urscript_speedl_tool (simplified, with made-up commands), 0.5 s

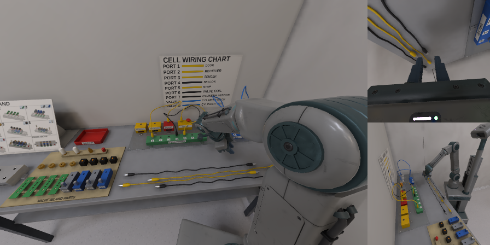R 233 468 400, 64 77 5, 17 -20 96, 23. Base. Head 14 37. Camera 579, 0 61 79, 100 0 0

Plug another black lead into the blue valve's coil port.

speedl(in_tool([-0.041, -0.032, 0.108, -0.07, -0.36, -0.49]), a=5)
rq_move(203)
set_base([0.000, 0.000, 0.000])
set_head([0.00, 0.00])
